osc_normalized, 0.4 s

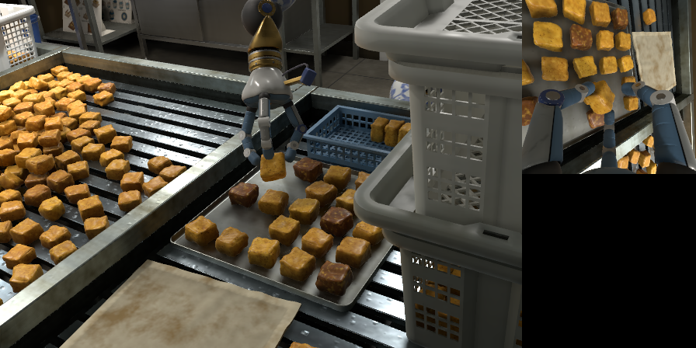R 679 -87 115, 54 36 -76, 76 -59 26, 47, tips 0 -32 147, 26 15 147, -29 17 147. Base. Camera 1372 420 590, -68 -52 -51, -56 82 -10

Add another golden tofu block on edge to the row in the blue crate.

[-0.567, 0.020, 0.050, 0.196, -0.045, 0.504, 0.36, 0.000, 0.000, 0.000, 0.000, 0.000, 0.000, 0.000, 0.000, 0.000, 0.000, 0.000, 0.000]
